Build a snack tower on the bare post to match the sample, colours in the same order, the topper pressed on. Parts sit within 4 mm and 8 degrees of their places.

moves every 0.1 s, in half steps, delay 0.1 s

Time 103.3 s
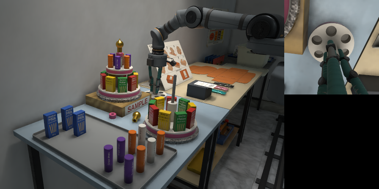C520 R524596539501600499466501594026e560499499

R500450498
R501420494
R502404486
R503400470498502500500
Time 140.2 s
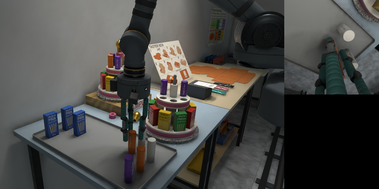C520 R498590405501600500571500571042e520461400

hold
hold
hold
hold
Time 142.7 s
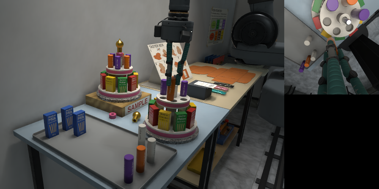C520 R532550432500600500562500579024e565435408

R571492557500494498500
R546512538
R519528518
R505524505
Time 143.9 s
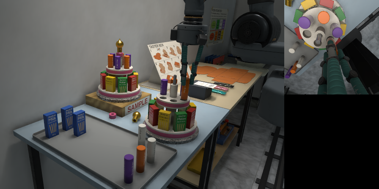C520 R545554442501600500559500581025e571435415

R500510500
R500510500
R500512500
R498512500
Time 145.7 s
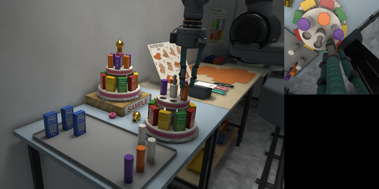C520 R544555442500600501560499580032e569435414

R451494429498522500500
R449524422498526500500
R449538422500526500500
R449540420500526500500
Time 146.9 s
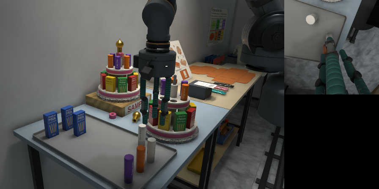C520 R512571394502600500592498538042e538445387

R468538450500516502500
R484534477
R495520495
hold
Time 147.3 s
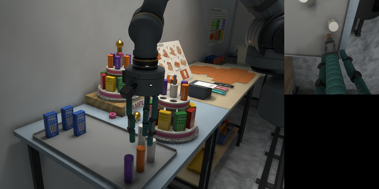C520 R505579383502600501596498527042e529452380

R500500500
R500500500500502500500
hold
hold
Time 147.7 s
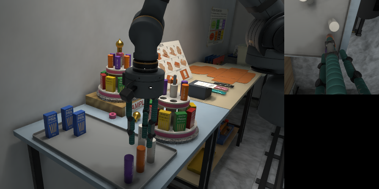C520 R505580383501600500596499526042e529453380

R498520500
R498540500500498502500
R498546502
R500540502
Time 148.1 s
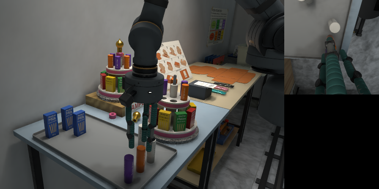C520 R505584383501600500596499527042e526456380

R500522502
hold
R500500500
R500500500500500500480
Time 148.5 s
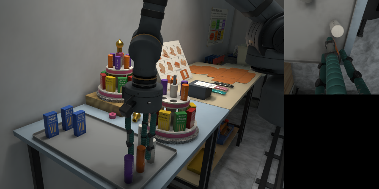C520 R505590383500600500596500527042e522460381

hold
R500500500
hold
hold
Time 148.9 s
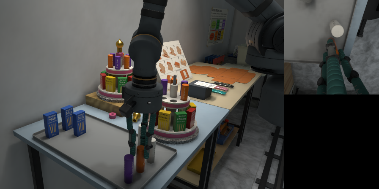C520 R505590383500600500596500527026e522460381

hold
hold
R500500500500500500496
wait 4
R500476500
R500450500
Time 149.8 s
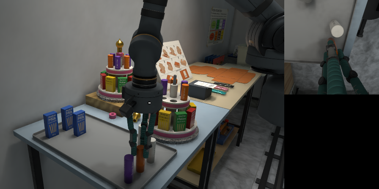C520 R505590383500600500596500527025e522460381

R503424505
R506406513500502500500
R511402530500506498500
R518412550500508498500
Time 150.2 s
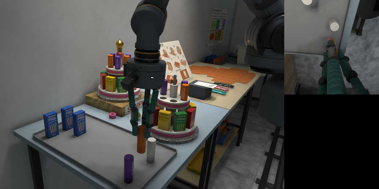C520 R505572385499600500597501526025e534448381

R522428571500512498500
R528446584500514498500
R530462595500516498500
R531472601500518498500
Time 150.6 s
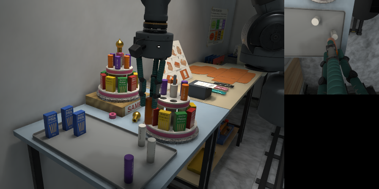C520 R511557401499600500599501517025e548440388

R531476601500518498500
R531476601502518498500
R531478601502518498500
R532478599502516500500
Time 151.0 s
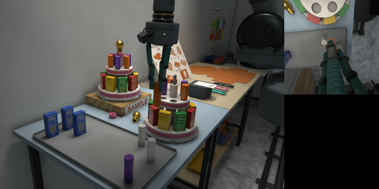C520 R518551423500600500600500503025e555438399

R532482599502516500500
R531490591502516498500
R518512560502512498500
R507530528
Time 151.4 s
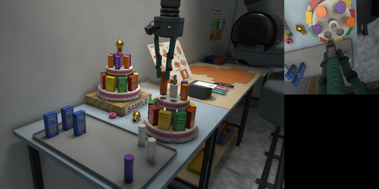C520 R525549443500600501600500491025e558438410

R501524506
hold
hold
hold
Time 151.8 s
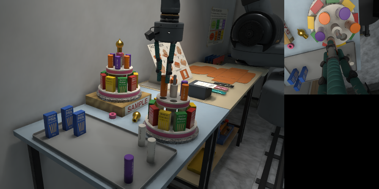C520 R525553445501600502599500490025e556439414

hold
R500506500
R500510500
R500510500500500502500
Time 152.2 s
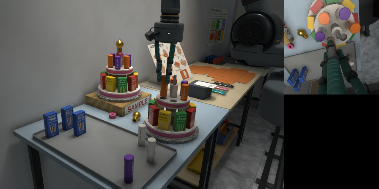C520 R525553445501600502599499490025e556439414

R500510498
R500510498
R500510500
R500512500
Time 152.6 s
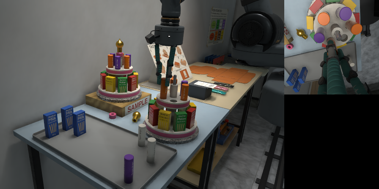C520 R525556445500600501600500490025e555440415

R500512500
R500510500
R500510500
R500512500
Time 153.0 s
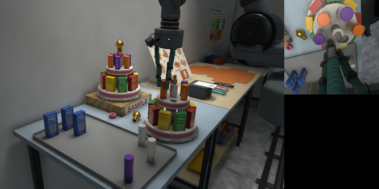C520 R525558445500600501600500490025e554440416

R500510500500500500510
R500506500500500500507
hold
hold
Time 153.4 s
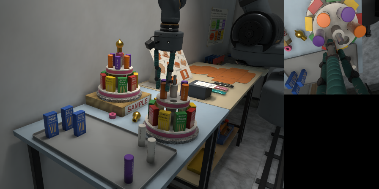C520 R525560445500600501599500490032e553441417

hold
hold
R498474498
R495452491500500500510
R486450461
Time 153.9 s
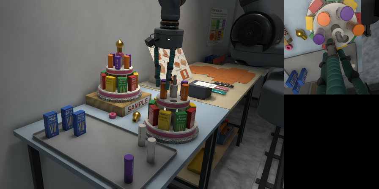C520 R525556444500600502599500490032e554440416

R474464428
R463494408
R461522400498500500500
R463532400498498500500
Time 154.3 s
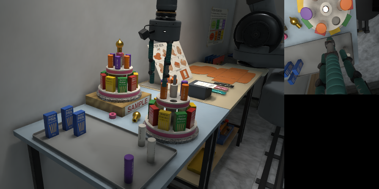C520 R519552428500600502600500490042e556438404

R464532402498498500500
R463530398
R461530398
R461532398
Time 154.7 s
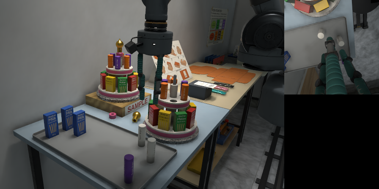C520 R510559407501600501600499491042e548440394

R463532400
R463532400498498502500
R464534402
R466546413
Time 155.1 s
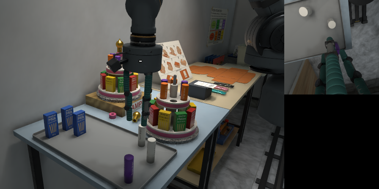C520 R502566385501600501600499491042e539445381

R472556426498500500500
R481558456
R493548484
R500526500
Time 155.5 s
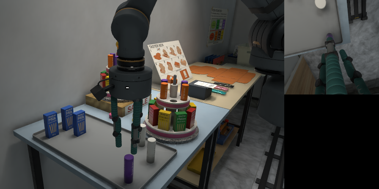C520 R497578372502600501600498491042e529454371

R502508502
R500500500
hold
R500504502
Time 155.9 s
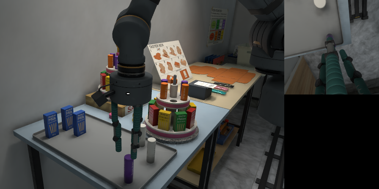C520 R497580372501600500600499491042e527456371

R500520502
R500536502500498502500
R498544500
R498540500500500502500
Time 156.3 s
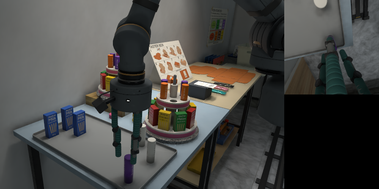C520 R497586372500600500600500492042e524458371

R500522500
R500506500
hold
R500500500500500500480
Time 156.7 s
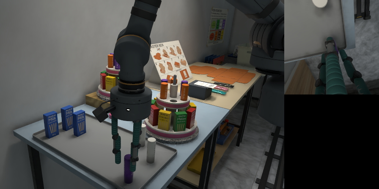C520 R497590372500600500600500492042e521462371

hold
hold
hold
hold
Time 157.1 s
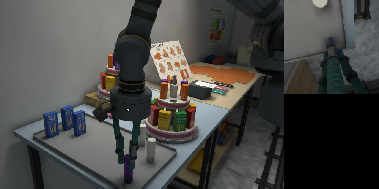C520 R496590372500600500600500492025e521462371

hold
R500500500500500500496
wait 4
R500478500
R502452502
R508430512
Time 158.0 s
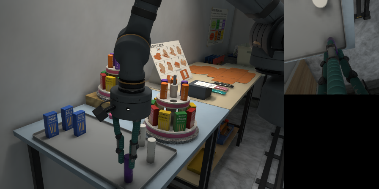C520 R496588372500600500600500492025e522461371

R514418525
R523418545
R534432563
R542448576
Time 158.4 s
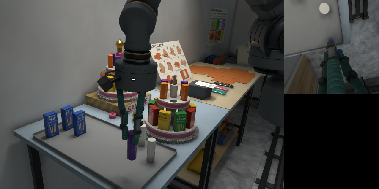C520 R499571377499600500600501492025e534449375

R546462583500502498500
R546470585
R548470587
R548470587
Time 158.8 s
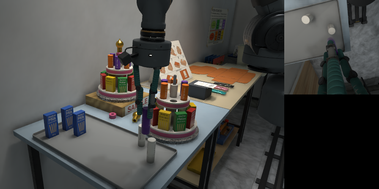C520 R509562394499600499600501492024e545441386

R548472587
R548472587500502498500
R548472585
R548470587
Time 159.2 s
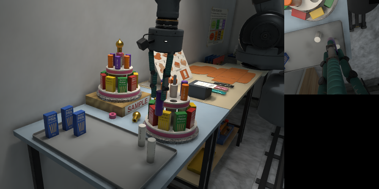C520 R520555413499600499600501491025e556437396

R548472587502502500500
R546478583
R542488576
R526508551
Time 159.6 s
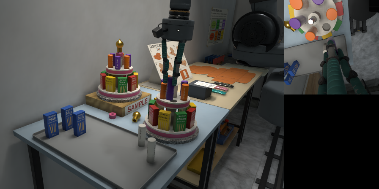C520 R530549431498600499599502490025e565435404

R512528522
R503522505
hold
hold
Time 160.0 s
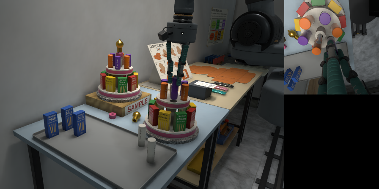C520 R534553438499600499599501490025e564436409

R500500500
hold
R498506500
R498510500500500498500
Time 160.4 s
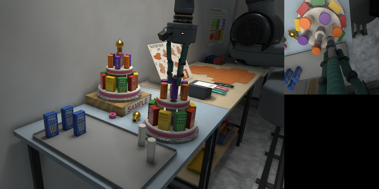C520 R534553438499600500599501490025e564436409

R500512500
R498510500
R500510500
R500510500
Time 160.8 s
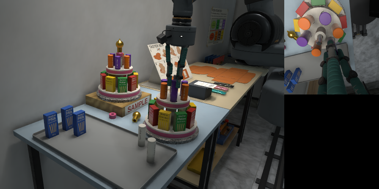C520 R534555438500600500599500490025e562437411

R500512500
R500512500
R500510500
R500510498
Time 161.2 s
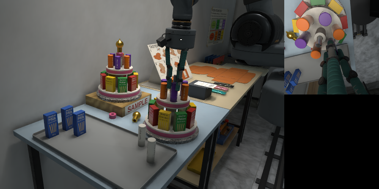C520 R534558438500600500599500490025e560437412

R500512498
R500510500500500500510
R500504500500500500507
hold
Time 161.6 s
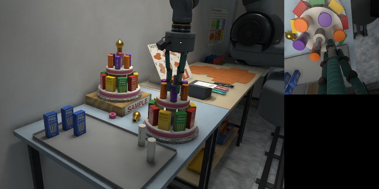C520 R534560438500600500600500490026e559438413

hold
hold
hold
R500478500
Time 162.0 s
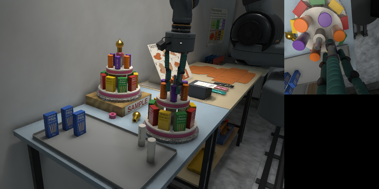C520 R534560438500600500600500490032e559438413

R500452502
R495426503500502500500
R486416508498506500520e531488461
R464434518498518500500e500500486
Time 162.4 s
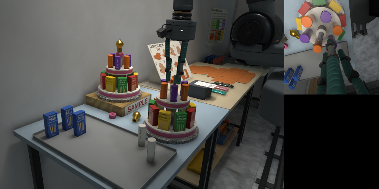C520 R533548439499600500599501489032e564436408

R442466531500528498500e468510519
R430510539500532498500
R426542540498536500500
R426558538500536500500
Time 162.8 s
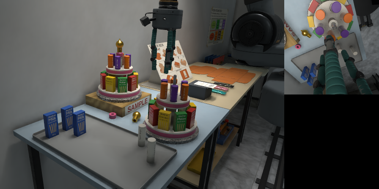C520 R521544445500600500595500468052e560437410

R426564538502534500500
R426566538502534502500
R426566540502536502500
R426564540502536502500
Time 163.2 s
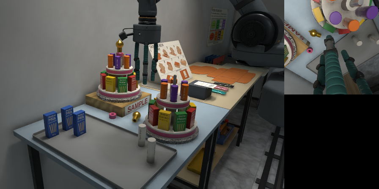C520 R505558454502600499583498444052e543448422

R426564538501534504500
R426566538501534504500
R426566540502536502500
R426566540502536502500
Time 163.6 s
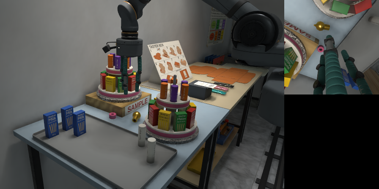C520 R490572462502600499565498424052e529464431

R426568538502534502500
R440574532502528502500
R453580526501522504500
R473570518503512505500
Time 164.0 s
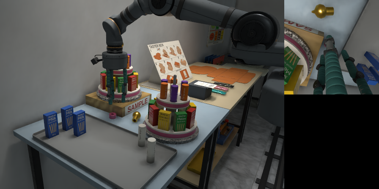C520 R476587470502600499546498411052e520487438

R488552508
R494526501
hold
hold
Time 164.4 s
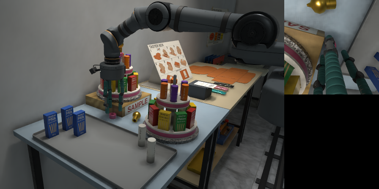C520 R473596471501600500543500410052e518499440

hold
R502516502500502500500
R501532504
R501538504498502500500
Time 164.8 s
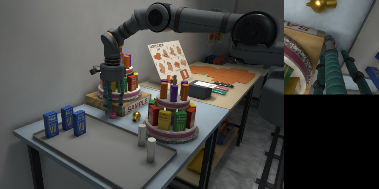C520 R474598471501600500542500409052e518500440

R500532502
R500520500
hold
hold
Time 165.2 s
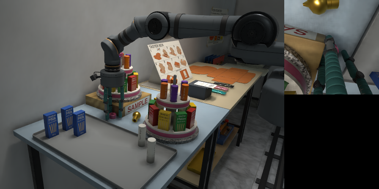C520 R473604471501600499542499409052e518506441

R500500500500500500474
hold
hold
hold
hold
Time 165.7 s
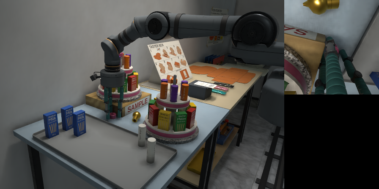C520 R474604472501600499542499409039e518506441

hold
hold
hold
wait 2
R500476500
